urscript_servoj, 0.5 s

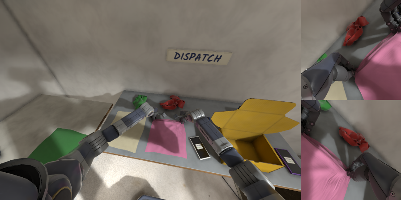R joints 23 47 -62 60 28 -51 21, 643 -130 16, 0 0 -100, 98 18 0, 0, tips 14 41 125, 21 50 125, 3 50 126, -12 47 122, -28 49 109. L joints 16 49 -65 58 24 -52 31, 640 78 17, 1 0 -100, -99 17 0, 0, tips 15 -42 125, 22 -52 126, 3 -48 124, -12 -47 122, -28 -49 109. Torso joints 616. Base. Head 10 42. Camera 115 14 684, 73 13 -67, 17 -98 0
servoj([0.4084, 0.8175, -1.0868, 1.0399, 0.4884, -0.8956, 0.3591]) # right
rq_move(255) # right
set_thumb([0.014, 0.041, 0.125]) # right
set_index([0.021, 0.050, 0.125]) # right
set_middle([0.003, 0.050, 0.126]) # right
set_ring([-0.012, 0.047, 0.122]) # right
set_little([-0.028, 0.049, 0.109]) # right
servoj([0.2873, 0.8503, -1.1276, 1.0155, 0.4260, -0.9153, 0.5410]) # left
rq_move(255) # left
set_thumb([0.015, -0.042, 0.125]) # left
set_index([0.022, -0.052, 0.126]) # left
set_middle([0.003, -0.048, 0.124]) # left
set_ring([-0.012, -0.047, 0.122]) # left
set_little([-0.028, -0.049, 0.109]) # left
set_torso([0.616])
set_base([0.000, 0.000, 0.0000])
set_head([0.1747, 0.7346])

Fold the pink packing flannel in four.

servoj([0.4667, 0.8007, -1.0883, 1.1848, 0.4642, -1.0056, 0.3767]) # right
set_thumb([0.022, 0.086, 0.097]) # right
set_index([0.018, 0.023, 0.111]) # right
set_middle([0.005, 0.036, 0.117]) # right
set_ring([-0.012, 0.048, 0.122]) # right
servoj([0.3420, 0.8382, -1.1259, 1.1593, 0.4093, -1.0244, 0.5496]) # left
set_thumb([0.022, -0.086, 0.097]) # left
set_index([0.018, -0.024, 0.112]) # left
set_middle([0.005, -0.038, 0.118]) # left
set_ring([-0.012, -0.048, 0.122]) # left
set_base([0.000, 0.000, -0.0001])
